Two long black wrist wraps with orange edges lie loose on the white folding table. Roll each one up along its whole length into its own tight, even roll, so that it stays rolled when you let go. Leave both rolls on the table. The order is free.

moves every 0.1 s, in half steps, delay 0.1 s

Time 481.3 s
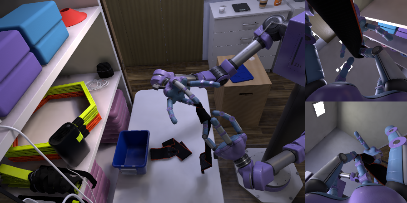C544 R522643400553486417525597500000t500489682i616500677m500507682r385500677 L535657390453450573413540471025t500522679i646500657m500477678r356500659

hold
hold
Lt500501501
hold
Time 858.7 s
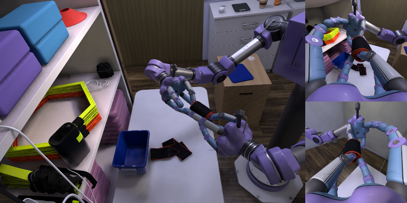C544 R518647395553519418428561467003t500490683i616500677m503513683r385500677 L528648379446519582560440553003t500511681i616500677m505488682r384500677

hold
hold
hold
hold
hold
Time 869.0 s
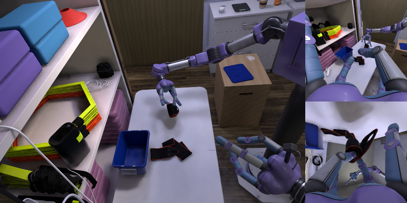C544 R496742498527550418584446495004t500488681i623500675m499512681r384500677 L548647348446519582560440553024t500522679i646500657m500478679r354500657

hold
hold
R500502498505508488500
R498502498510518471500
R496504496514528455500
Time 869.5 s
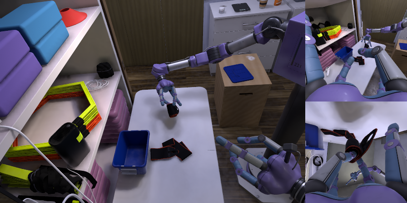C544 R496742498527550418582443493004t500488681i623500675m499512681r384500677 L548647348446519582560440553024t500522679i646500657m500478679r354500657

R494506496520536442500
R494508496521538436500
R494508496521538438500
R494508496518532448500
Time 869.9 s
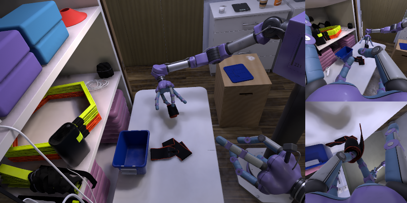C544 R495743497527550417550419468004t500488681i623500675m500512681r384500677 L548647348446519582560440553024t500522679i646500657m500478679r354500657

R496506496513522463500
R496502498507512481500
R498502500502504494500
hold
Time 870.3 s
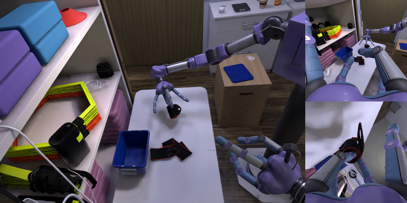C544 R494745496527550418519413454004t500488681i623500675m501512681r384500677 L548647348446519582560440553024t500522679i646500657m500478679r354500657

hold
hold
hold
hold
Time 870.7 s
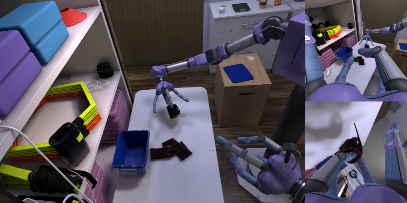C544 R494745496527550417518413454004t500488681i623500675m501512681r384500677 L548647348446519582560440553024t500522679i646500657m500478679r354500657

hold
hold
hold
hold
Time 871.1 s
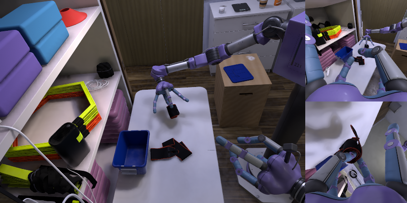C544 R494745496527550417518413454004t500488681i623500675m501512681r384500677 L548647348446519582560440553024t500522679i646500657m500478679r354500657

hold
hold
hold
hold
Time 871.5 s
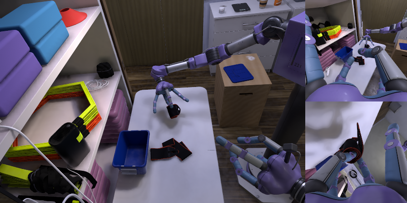C544 R494745496527550417518413454004t500488681i623500675m501512681r384500677 L548647348446519582560440553024t500522679i646500657m500478679r354500657

hold
hold
hold
hold
hold
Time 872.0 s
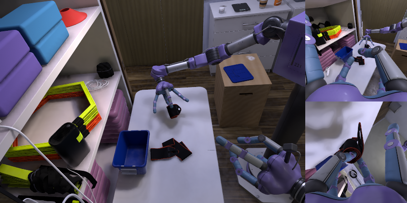C544 R494745496527550417518413454004t500488681i623500675m501512681r384500677 L548647348446519582560440553024t500522679i646500657m500478679r354500657

hold
hold
hold
hold
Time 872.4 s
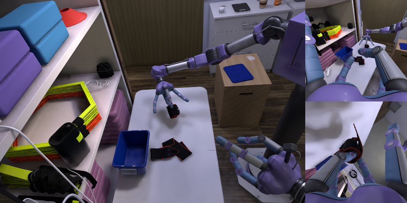C544 R494745496527550417518413454004t500488681i623500675m501512681r384500677 L548647348446519582560440553024t500522679i646500657m500478679r354500657

hold
hold
hold
hold
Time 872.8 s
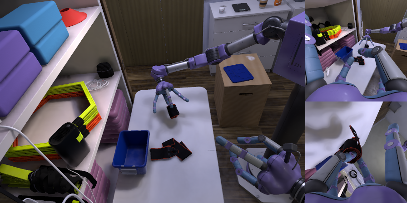C544 R494745496527550417518413454004t500488681i623500675m501512681r384500677 L548647348446519582560440553024t500522679i646500657m500478679r354500657

hold
hold
hold
hold
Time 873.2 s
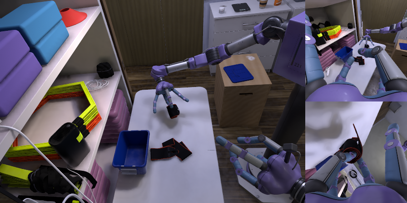C544 R494745496527550417518413454004t500488681i623500675m501512681r384500677 L548647348446519582560440553024t500522679i646500657m500478679r354500657

hold
hold
hold
hold
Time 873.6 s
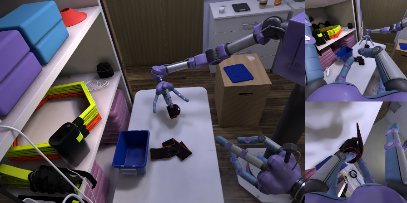C544 R494745496527550417518413454004t500488681i623500675m501512681r384500677 L548647348446519582560440553024t500522679i646500657m500478679r354500657

hold
hold
hold
hold
R500500500501492514500
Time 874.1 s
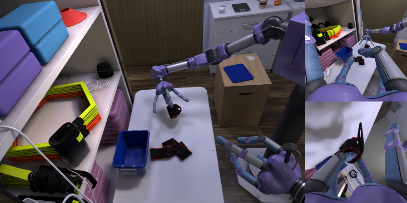C544 R494745496527550417518413454004t500488681i623500675m501512681r384500677 L548647348446519582560440553024t500522679i646500657m500478679r354500657

R500500498502482530500
R500502498502470548500
R498504498503460562500
R496506500503454566500
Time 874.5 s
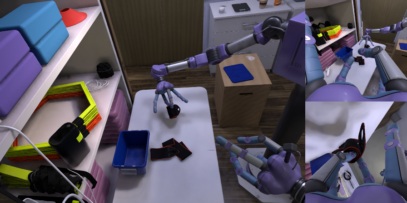C544 R494745496526556421541420456004t500488681i623500675m500512681r384500677 L548647348446519582560440553024t500522679i646500657m500478679r354500657

R496508500503450564500
R496512500505448562500
R496512498505446560500
R496512498500444556500
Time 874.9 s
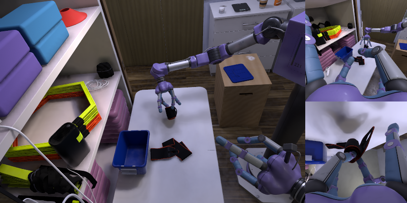C544 R493747497523568431581447475004t500488681i623500675m500512681r384500677 L548647348446519582560440553024t500522679i646500657m500478679r354500657

R496514500494446551500
R496514500493454539500
R496510500492466529500
R496506498495482514500
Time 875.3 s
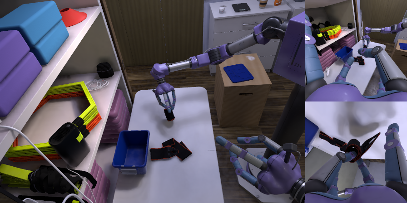C544 R492751497521576439598486515004t500488681i623500675m499512681r384500677 L548647348446519582560440553024t500522679i646500657m500478679r354500657

hold
R500500500
hold
hold
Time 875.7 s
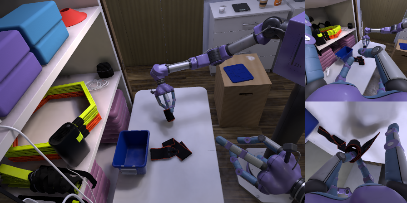C544 R491752497521576439597492523004t500488681i623500675m499512681r384500677 L548647348446519582560440553024t500522679i646500657m500478679r354500657

hold
hold
hold
hold
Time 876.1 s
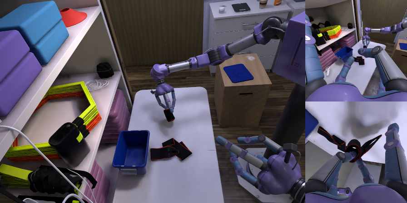C544 R491752497521577439597492523004t500488681i623500675m499512681r384500677 L548647348446519582560440553024t500522679i646500657m500478679r354500657

hold
hold
hold
hold
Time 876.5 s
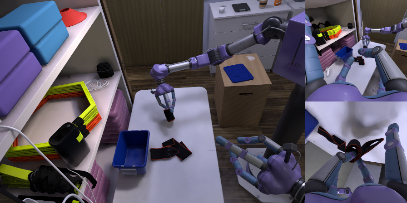C544 R491752497521577439597492523004t500488681i623500675m499512681r384500677 L548647348446519582560440553024t500522679i646500657m500478679r354500657

hold
R500506500495486512500
R500514500492472525500
R500520500492470525500
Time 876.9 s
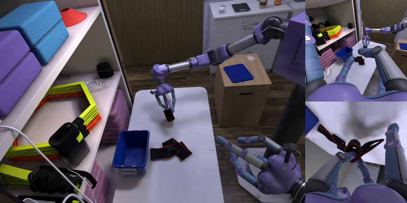C544 R491752497520576439596498530004t500488681i623500675m498512681r384500677 L548647348446519582560440553024t500522679i646500657m500478679r354500657

R502522500493476519500
R506520502497486510500
R512516505
R519510507500504498500
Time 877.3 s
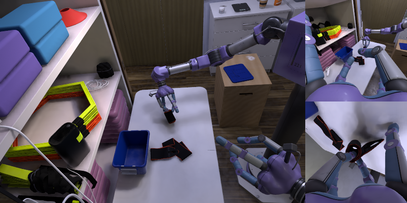C544 R492757497521577439590510543004t500488681i623500675m498512681r384500677 L548647348446519582560440553024t500522679i646500657m500478679r354500657

R523506508502508494500
R529504510505516488500
R531502510506526479500
R531502510508534473500
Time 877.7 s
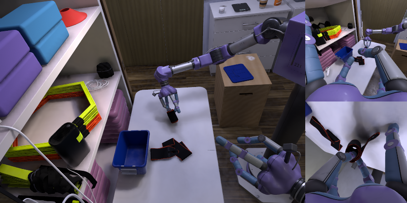C544 R498758499520577439593503535004t500488681i623500675m498512681r384500677 L548647348446519582560440553024t500522679i646500657m500478679r354500657

R527502510510540469500
R523504508509540467500
R517504507508534471500
R510504503505520482500
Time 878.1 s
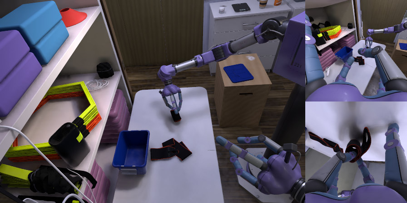C544 R503759501520577439598480507004t500488681i623500675m499512681r384500677 L548647348446519582560440553024t500522679i646500657m500478679r354500657

hold
hold
hold
hold
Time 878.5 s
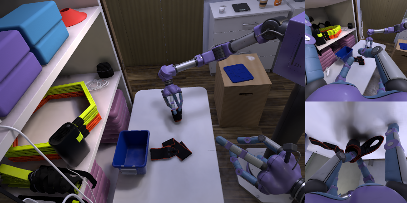C544 R504759501520576439597475501004t500488681i623500675m499512681r384500677 L548647348446519582560440553024t500522679i646500657m500478679r354500657

hold
hold
hold
hold
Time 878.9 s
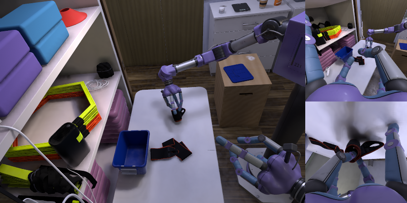C544 R504759501520576439597475501004t500488681i623500675m499512681r384500677 L548647348446519582560440553024t500522679i646500657m500478679r354500657

hold
hold
hold
hold
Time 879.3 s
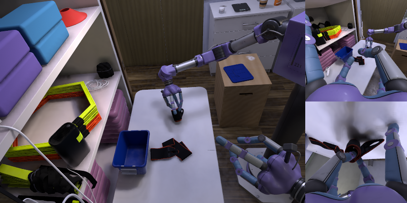C544 R504759501520576439597475502004t500488681i623500675m499512681r384500677 L548647348446519582560440553024t500522679i646500657m500478679r354500657

hold
hold
hold
R498488500499500508500
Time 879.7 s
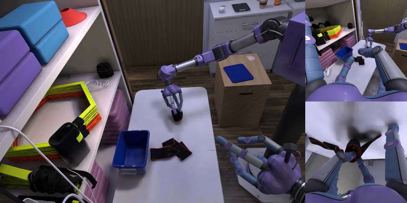C544 R504759501520576439597475502004t500488681i623500675m499512681r384500677 L548647348446519582560440553024t500522679i646500657m500478679r354500657

R494476502497498516500
R490460505494494527500
R488456505493492535500
R488468503495492539500
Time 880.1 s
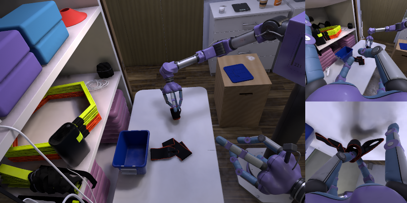C544 R502753501511577437599490505004t500488681i623500675m499512681r384500677 L548647348446519582560440553024t500522679i646500657m500478679r354500657

R490486503497494540500
R488498503499494540500
R488502503503492540500
R488504501507492540500
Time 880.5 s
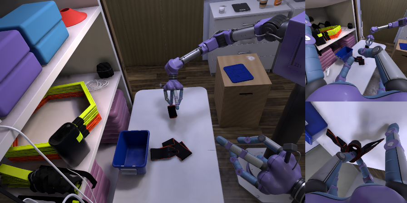C544 R499750502492577437598518510004t500488681i623500675m499512681r384500677 L549647348446519582560440553024t500522679i646500657m500478679r354500657

R488506501507494538500
R490506501506494530500
R492504501508496521500
R496502500
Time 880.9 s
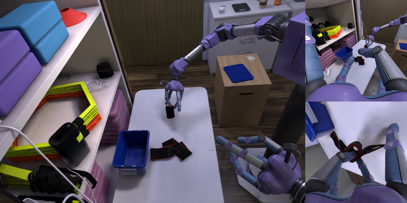C544 R496752502477577440590540517004t500488681i623500675m498512681r384500677 L548647348446519582560440553024t500522679i646500657m500478679r354500657

R500500500500500504500
hold
hold
hold
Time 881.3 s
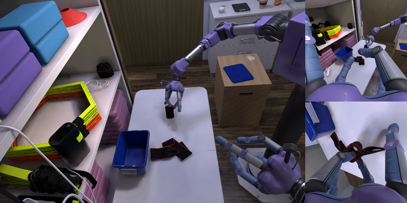C544 R496752502474577441588543518004t500488681i623500675m498512681r384500677 L548647348446519582560440553024t500522679i646500657m500478679r354500657

hold
hold
hold
hold
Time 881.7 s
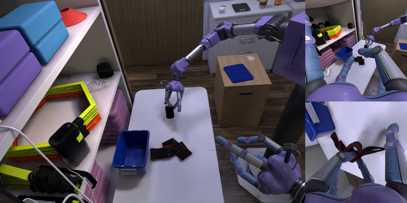C544 R496752502474577441588543518004t500488681i623500675m498512681r384500677 L548647348446519582560440553024t500522679i646500657m500478679r354500657

hold
R500510500
R502522500
R508526497
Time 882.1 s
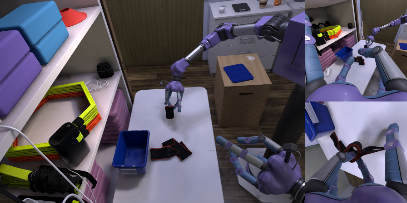C544 R496753502474577441588543518004t500488681i623500675m498512681r384500677 L548647348446519582560440553024t500522679i646500657m500478679r354500657

R512524495
R517522493
R523522490
R527520488502500500500
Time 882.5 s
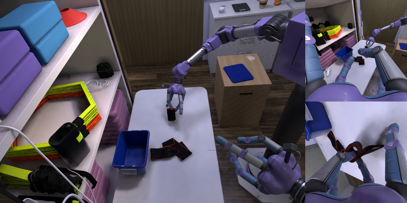C544 R499758501474577441588543518004t500488681i623500675m498512681r384500677 L548647348446519582560440553024t500522679i646500657m500478679r354500657

R529518486504500498500
R527516486508500497500
R525516488510500497500
R523516488510500495500
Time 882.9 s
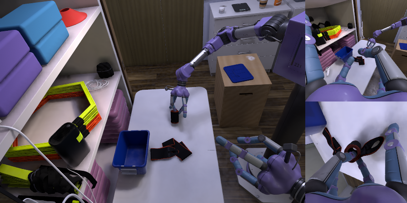C544 R505762498475579444589541519004t500488681i623500675m498512681r384500677 L548647348446519582560440553024t500522679i646500657m500478679r354500657

R519514490510500495500
R511506493508500495500
hold
R500500500
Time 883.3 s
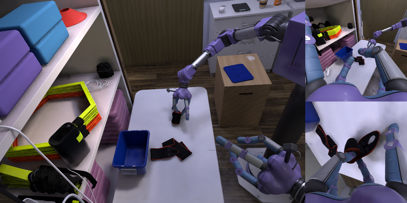C544 R508764496477583449590538521004t500488681i623500675m498512681r384500677 L548647348446519582560440553024t500522679i646500657m500478679r354500657

hold
hold
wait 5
R498498500503512492500
R498496498505526482500
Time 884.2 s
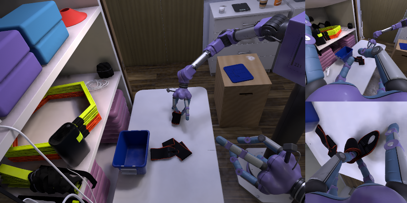C544 R508764496478583449590537522004t500488681i623500675m498512681r384500677 L548647348446519582560440553024t500522679i646500657m500478679r354500657

R498494498498544472500
R498494500491560465500
R496494502487570459500
R494494502485576459500
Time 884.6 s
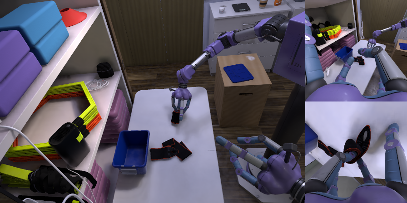C544 R508763497480587454598515486004t500488681i623500675m499512681r384500677 L548647348446519582560440553024t500522679i646500657m500478679r354500657

R492498503483580459500
R490506503479580458500
R489512507473580458500
R487516509467580460500
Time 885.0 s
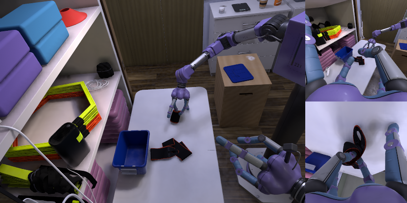C544 R506763497480587454578486439004t500488681i623500675m500512681r384500677 L548647348446519582560440553024t500522679i646500657m500478679r354500657

R487518511459576463500
R487520511455566467500
R491514511470540480500
R496506504
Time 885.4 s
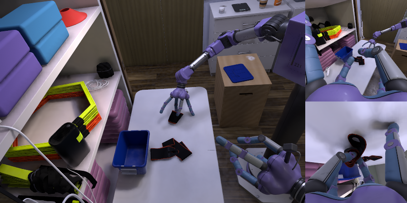C544 R503767499475578443528449419004t500488681i623500675m500512681r384500677 L548647348446519582560440553024t500522679i646500657m500478679r354500657

R500500500498502500500
R500500498t500510494m500487493
Rt500508496i508500495m499490495r496500498
Ri510500493r493500497
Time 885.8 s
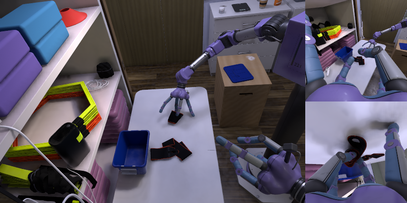C544 R503767499473576440521444420004t500488681i623500675m501512681r384500677 L548647348446519582560440553024t500522679i646500657m500478679r354500657

Ri511500493r491500496
Ri509500494r492500496
hold
R504500504498500500500i505500496r496500498
